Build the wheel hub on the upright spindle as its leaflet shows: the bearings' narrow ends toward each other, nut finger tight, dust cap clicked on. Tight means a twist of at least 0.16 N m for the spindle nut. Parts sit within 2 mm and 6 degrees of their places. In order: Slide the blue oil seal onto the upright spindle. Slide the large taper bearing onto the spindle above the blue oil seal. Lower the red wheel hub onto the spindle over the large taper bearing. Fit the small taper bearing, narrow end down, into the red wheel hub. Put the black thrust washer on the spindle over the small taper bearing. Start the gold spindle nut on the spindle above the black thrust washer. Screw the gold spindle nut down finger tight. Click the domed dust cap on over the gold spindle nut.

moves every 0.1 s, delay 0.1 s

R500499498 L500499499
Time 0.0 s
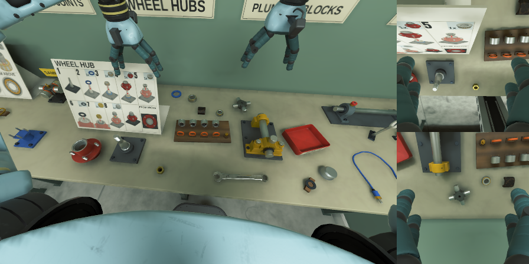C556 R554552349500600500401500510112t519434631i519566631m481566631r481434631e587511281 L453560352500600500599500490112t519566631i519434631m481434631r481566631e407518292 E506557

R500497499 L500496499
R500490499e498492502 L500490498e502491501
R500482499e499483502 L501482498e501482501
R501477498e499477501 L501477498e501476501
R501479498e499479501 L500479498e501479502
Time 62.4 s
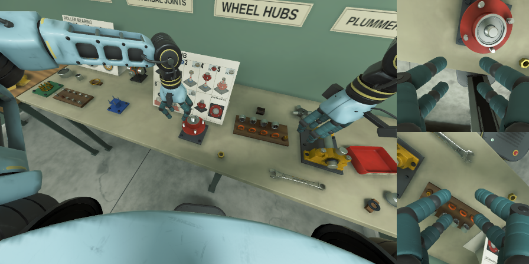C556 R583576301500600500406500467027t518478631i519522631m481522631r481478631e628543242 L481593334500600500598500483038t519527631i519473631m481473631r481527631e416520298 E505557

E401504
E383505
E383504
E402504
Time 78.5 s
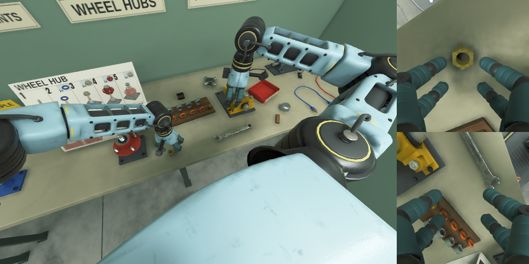C558 R536593348500600500481500402048t518467631i519532631m481532631r481468631e602546310 L471632313500600500401500517038t519527631i519473631m481473631r481527631e426537266 E465558

Le500508501
hold
Lt500495500i500506500m500506500r500494500
Lt500489500i500512500m500512500r500488500
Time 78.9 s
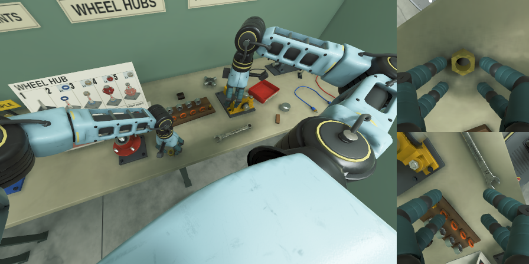C558 R536593348500600500481500402048t518467631i519532631m481532631r481468631e602546310 L471635313500600500402500517038t519527631i519473631m481473631r481527631e426540266 E465558

Lt500491500i500508500m500509500r500491500
L500500499t500496499i500507498m500508498r500493498
Lt500492496i500515494m500513494r500487494
Lt500486494i500524489m500520490r500480490
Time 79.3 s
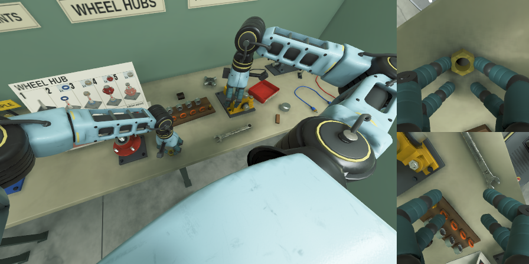C558 R536593348500600500481500402048t518467631i519532631m481532631r481468631e602546310 L471635313500600500402500517024t519520631i519480631m481483631r481518631e426540266 E465558

Lm500517492r500483492
Lt500485495i500524490m500512495r500489495
Lm500509496
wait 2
L500487498
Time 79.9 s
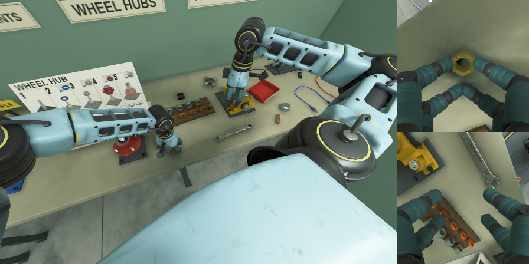C558 R536593348500600500481500402048t518467631i519532631m481532631r481468631e602546310 L471635313500600500402500517021t519519630i519481630m481495626r481506626e426540266 E465558

L500474498500499500500
L499453499500495500500
L496438499500489500500
L487428500500483500500
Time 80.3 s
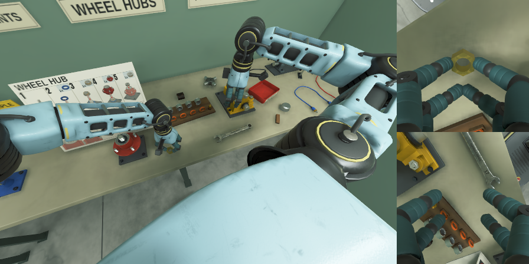C558 R536593348500600500481500402048t518467631i519532631m481532631r481468631e602546310 L471626313500600500401500515021t519519630i519481631m481495626r481506626e425536265 E465558

L475427500500478500500
L457437502500474500500
L441451504500471500500
L428470505499471500500
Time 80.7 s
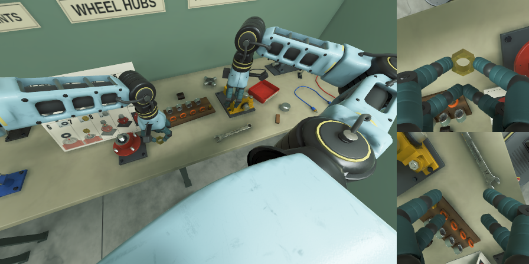C558 R536593348500600500481500402048t518467631i519532631m481532631r481468631e602546310 L463605314500600501400500491021t519519630i519481631m481495626r481506626e418524259 E465558

L421485506499471500500
L420496505499474500500
L424502505500478500500
L438508503500484500500
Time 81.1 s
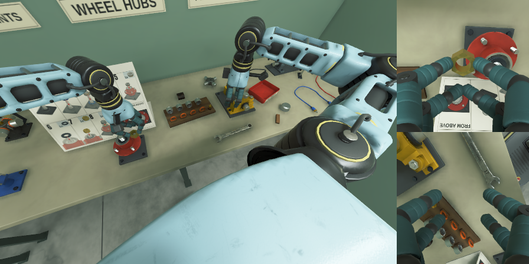C558 R536593348500600500481500402048t518467631i519532631m481532631r481468631e602546310 L438599316501600500408500460021t519519630i519481631m481495626r481506626e409521250 E465558

L454511502500490501500
L473509500
L487505500
hold
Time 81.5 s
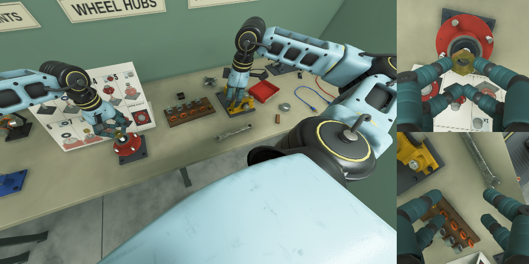C558 R536593348500600500481500402048t518467631i519532631m481532631r481468631e602546310 L424602318500600500413500450021t519519630i519481631m481495626r481506626e404524247 E465558

hold
hold
L500504498
L501507497
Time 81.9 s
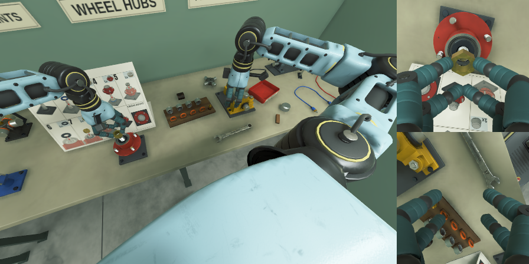C558 R536593348500600500481500402048t518467631i519532631m481532631r481468631e602546310 L423603318500600500413500450021t519519630i519481631m481495626r481506626e403524247 E465558

L501510497
L500510498
L500511499
L500510499
